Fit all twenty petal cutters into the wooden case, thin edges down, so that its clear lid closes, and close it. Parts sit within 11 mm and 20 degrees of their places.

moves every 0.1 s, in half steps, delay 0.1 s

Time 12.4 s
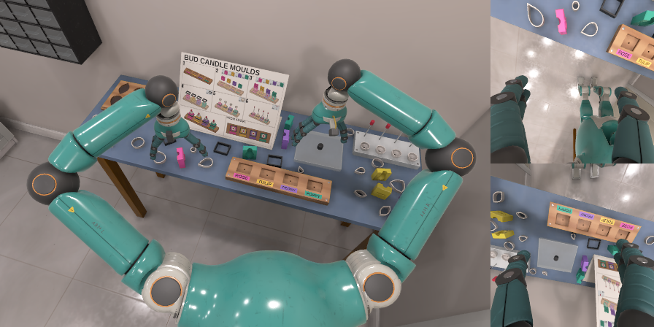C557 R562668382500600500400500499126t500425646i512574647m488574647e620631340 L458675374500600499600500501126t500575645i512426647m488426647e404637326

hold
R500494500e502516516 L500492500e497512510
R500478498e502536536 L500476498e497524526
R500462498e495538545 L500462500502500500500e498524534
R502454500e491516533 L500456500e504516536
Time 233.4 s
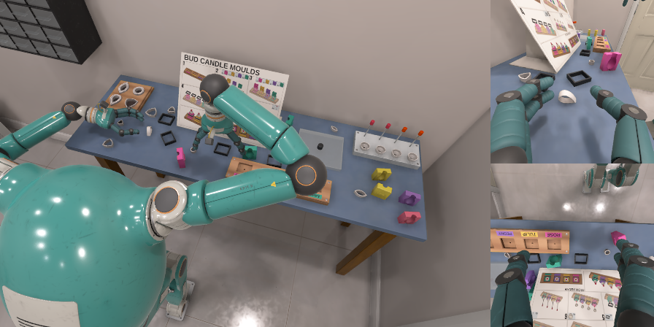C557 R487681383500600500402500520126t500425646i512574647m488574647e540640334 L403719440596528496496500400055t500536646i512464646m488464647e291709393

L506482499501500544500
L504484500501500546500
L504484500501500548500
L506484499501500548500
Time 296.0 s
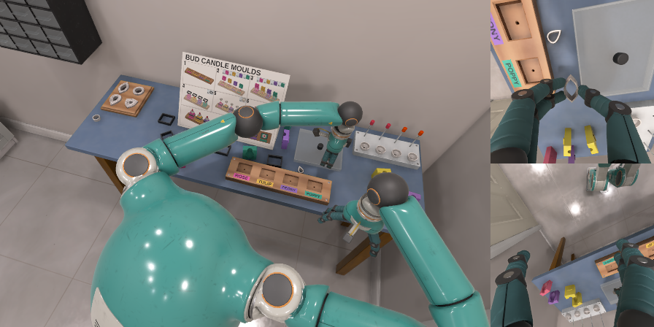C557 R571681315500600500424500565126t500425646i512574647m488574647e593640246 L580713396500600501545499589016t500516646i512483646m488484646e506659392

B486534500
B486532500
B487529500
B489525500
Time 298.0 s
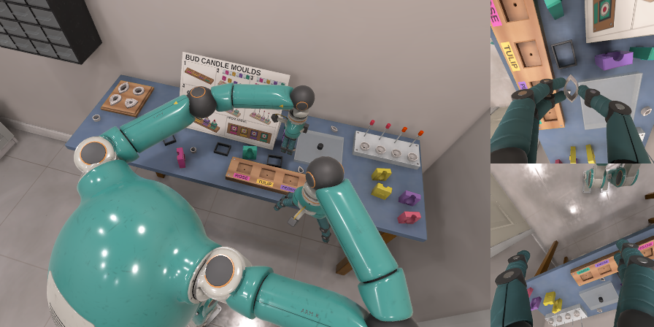C557 R544681323500600500424500565126t500425646i512574647m488574647e566640254 L546708406500600501546499589016t500516646i512483646m488484646e474657408

L387494536500514500500i500505499m500508498
L375498539498520502500t500491497
L370500542498524502500m500509497
L370502542498528502500i500505498
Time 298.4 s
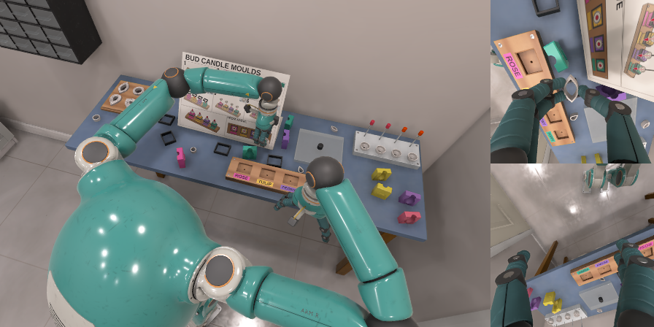C557 R544681323500600500424500565126t500425646i512574647m488574647e566640254 L522706414501600501556499583015t500516646i512483646m488484647e452657429

L366502544500532502500
L366500546500534502500
L368500548498534502500
L371502550498534502500
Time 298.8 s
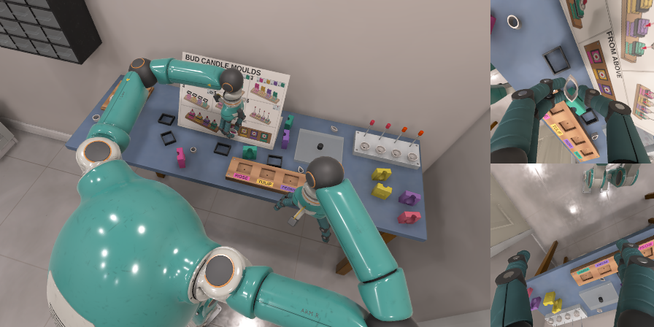C557 R544681323500600500424500565126t500425646i512574647m488574647e566640254 L494707423501600501573498568015t500516646i512483646m488484647e425657441

L373502552500534502500
L371500556500534502500
L374500560500534502500e367476474
L376500563500534502500
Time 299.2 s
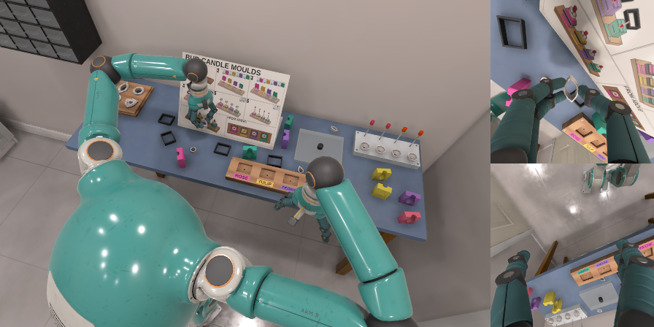C557 R544681323500600500424500565126t500425646i512574647m488574647e566640254 L466707435501600501588499548015t500516646i512483646m488484647e395656441

L380500565498534500500
L381500571500534500500
L385500574500534502500
L386500578500534502500
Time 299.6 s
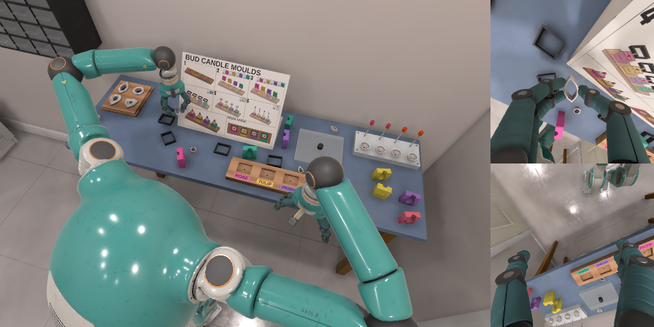C557 R544681323500600500424500565126t500425646i512574647m488574647e566640254 L440707449501600500597499525015t500516646i512483646m488484647e369650432

L390500580500534500500
L388500582502534500500
L392500582502534500500
L392500584500534502500
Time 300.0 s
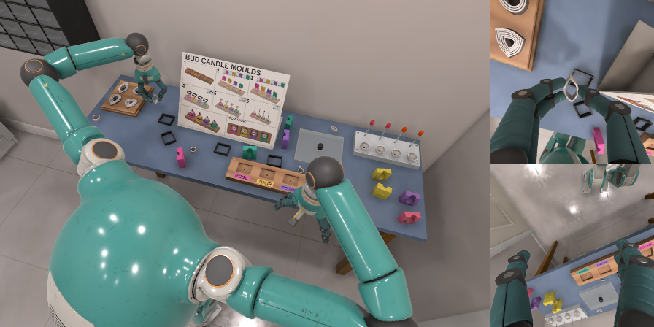C557 R544681323500600500424500565126t500425646i512574647m488574647e566640254 L416707467501600500600499501015t500516646i512483646m488484647e357645421

L394500586500534502500
L392502586502532502500
L394506586502526500500
L400514583500522500500
